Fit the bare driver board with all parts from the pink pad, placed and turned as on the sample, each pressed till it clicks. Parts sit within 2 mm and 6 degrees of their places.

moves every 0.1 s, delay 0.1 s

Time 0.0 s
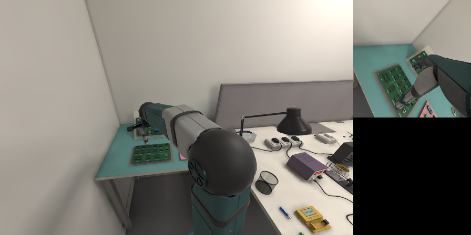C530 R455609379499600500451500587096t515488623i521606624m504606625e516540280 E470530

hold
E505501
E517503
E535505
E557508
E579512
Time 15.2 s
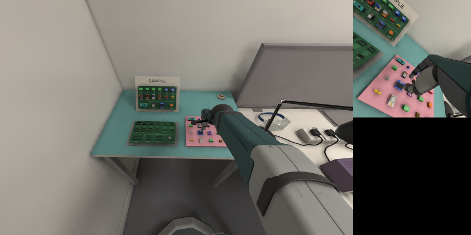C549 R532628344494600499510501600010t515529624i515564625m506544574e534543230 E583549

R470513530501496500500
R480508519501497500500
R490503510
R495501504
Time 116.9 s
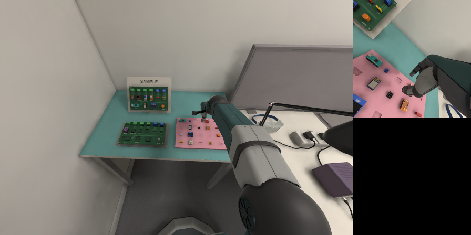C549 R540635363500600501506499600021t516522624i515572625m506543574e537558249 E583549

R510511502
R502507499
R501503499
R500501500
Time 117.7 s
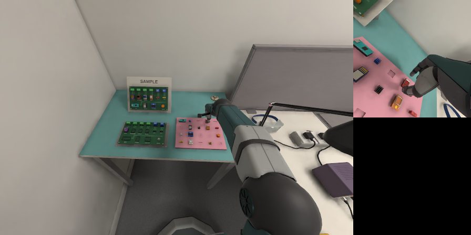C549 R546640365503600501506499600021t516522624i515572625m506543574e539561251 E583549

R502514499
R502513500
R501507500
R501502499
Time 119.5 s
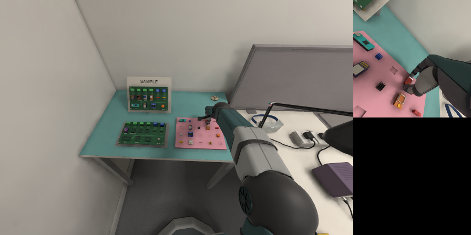C549 R547644365504600502505498600013t515527624i516564625m506543572e539562252 E583549

R500487500m500500497
R498480499m500500497
R487477497500500502500t500506498i500493498m500500497
R474479493501501504500
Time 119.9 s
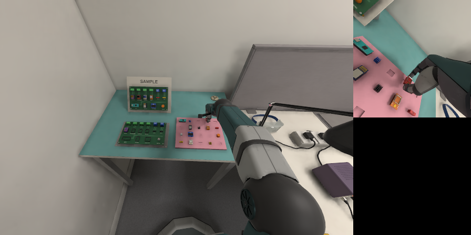C549 R546638364504600502505498600012t515527625i516565626m506543568e539560251 E583549

R462487490501501505500m500500497
R456495488501500505500
R453499488501499505500
R452500488501498505500
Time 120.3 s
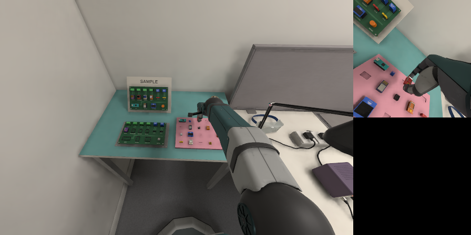C549 R530634360497600504505497600012t515527624i515564625m506543565e534555246 E583549

R452500487501498505500
R454500488500498505500
R467500492
R482500496500499502500
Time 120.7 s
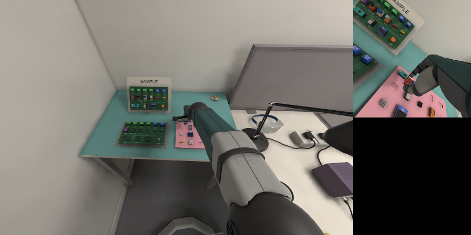C549 R511634356490599505503496600012t515527624i515564625m506543565e528552243 E583549

R492500498
hold
hold
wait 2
B494500500
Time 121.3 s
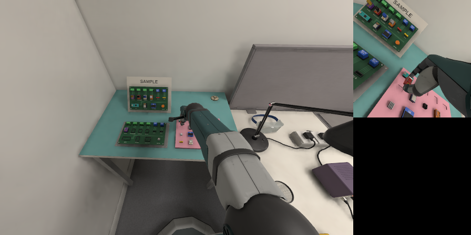C549 R508634355489599505502496600012t515527624i515564625m506543565e526552242 E583549

B483500500
B470500500
B458500500
B448500500
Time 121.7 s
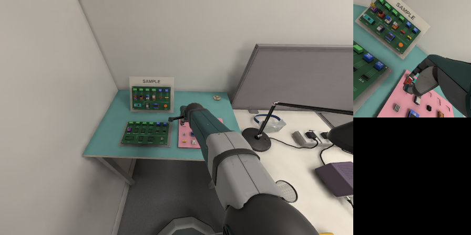C549 R508634355489599505502496600012t515527624i515564625m506543565e526552242 E583549

B441500500
B436500500
B434500500
B434500500
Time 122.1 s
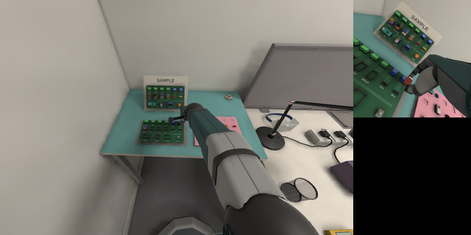C549 R508634355489599505502496600012t515527624i515564625m506543565e526552242 E583549

B437500500
B443500500
B451500500
B460500500
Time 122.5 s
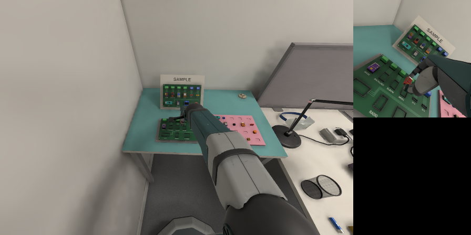C549 R508634355489599505502496600012t515527624i515564625m506543565e527552242 E583549

B472500500
B485500500
hold
hold
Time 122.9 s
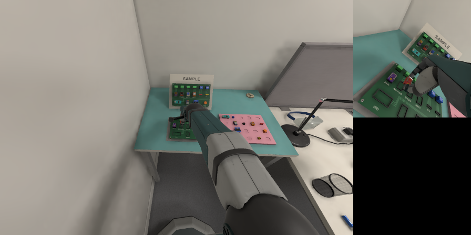C549 R508634355489599505502496600012t515527624i515564625m506543565e527552242 E583549

hold
hold
R497504500
R496509501
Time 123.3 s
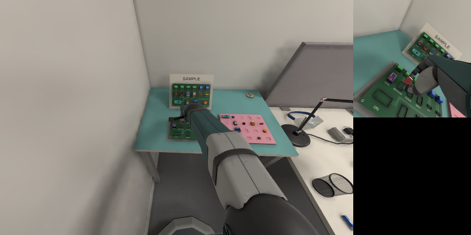C549 R508634355489599505502496600012t515527624i515564625m506543565e526552242 E583549

R496512501
R498511500
R500507499
R500503500501500500500
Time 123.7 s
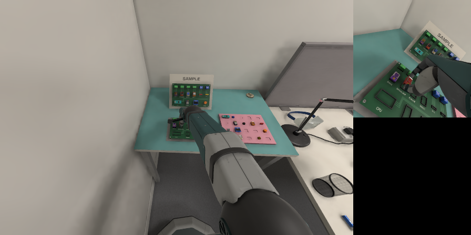C549 R507638356489599504502496600012t515527624i515564625m506543565e526553244 E583549

hold
hold
hold
R501503499
R502506499
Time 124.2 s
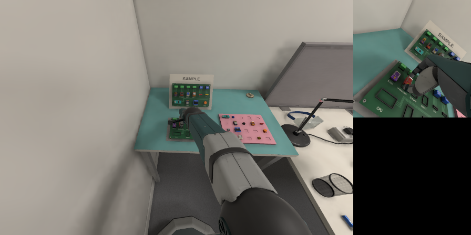C549 R507639356488599505502495600012t515527624i515564625m506543565e526553244 E583549

R502507499
R501505499
hold
hold
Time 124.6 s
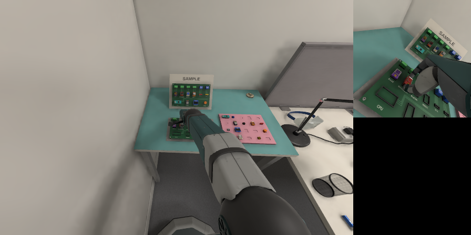C549 R507641355489599505502495600012t515527624i515564625m506543565e526554244 E583549

hold
Rt500503499i501497499m500501500
Rt500501500i500500501m500500501
Rt500498500i500502500m500499500
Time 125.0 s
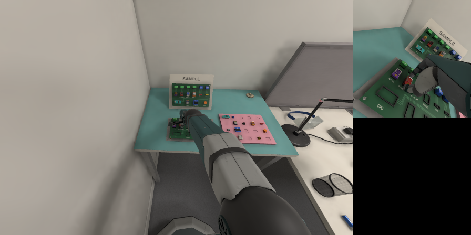C549 R507642355489599505502495600013t515526624i515565625m506544565e526554244 E583549

Rt500496500i500504500m500499500
Rt500496500i500504499
Ri500504500m500500501
R500500500t500499500i500503500m500500505
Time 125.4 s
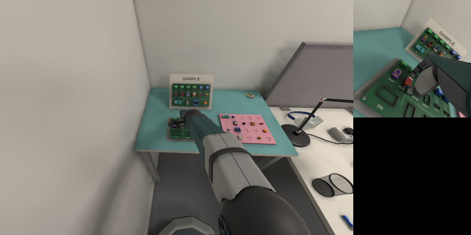C549 R507642355489599505502495600019t515522624i515569625m506543565e526554244 E583549

Rm500500506
R500497500m500500506
R500491500m500501504
R500488494498501501500m500500502
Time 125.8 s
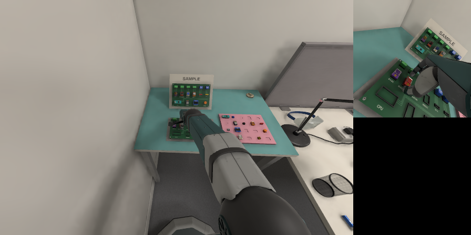C549 R507641355489599505502495600020t515522624i515572625m506543571e526554244 E583549

R500492484496502502500m500501502
R499497482495502502500
hold
Rm500500501
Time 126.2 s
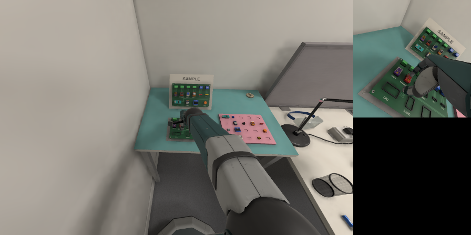C549 R507638350487599501505500600021t515522624i515572625m506544574e526551241 E583549

R500500500500500500500
hold
hold
hold
R500503500
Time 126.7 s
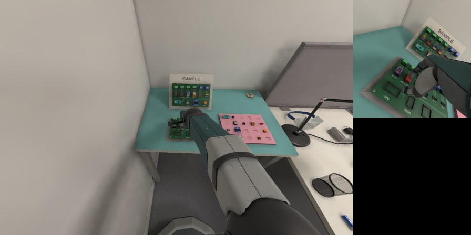C549 R507638350487599501505500600021t515522624i515572625m506543574e526550240 E583549

R500507500
R500512499
R500515498
R500517497
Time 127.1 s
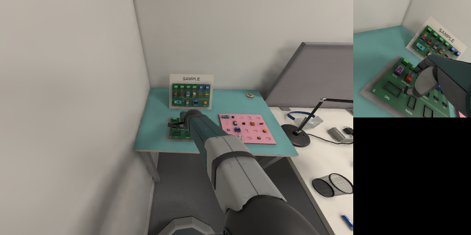C549 R507640350487599502505499600021t515522624i515572625m506543574e526551241 E583549

R500518496
R499518497
R499516497
R499506498
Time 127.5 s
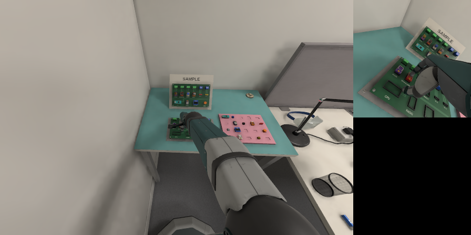C549 R507641351486599505505496600021t515522624i516572625m506543574e526551242 E583549

R499494499i499500501
R499485500i499499501
R499478501
R500484500i500499500
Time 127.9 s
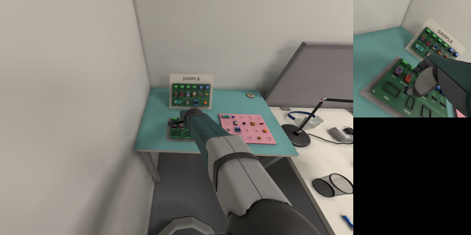C549 R507637350487599501505500600021t515522624i515572626m506543574e526550240 E583549

R500494500
hold
hold
B503500500
B512500500
